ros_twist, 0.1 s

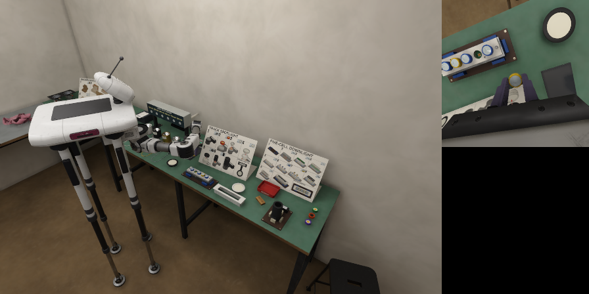R 601 17 126, -19 -9 -98, -39 92 -1, 27. Base. Camera 165 -1467 1247, 33 75 -57, 91 -40 0

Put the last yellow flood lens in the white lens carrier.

twist: {linear: {x: -0.036, y: -0.107, z: -0.009}, angular: {x: -0.01, y: 0.00, z: -1.25}}
gripper: {position: 0.000}
cmd_vel: {linear: {x: 0.000, y: 0.000}, angular: {z: 0.00}}
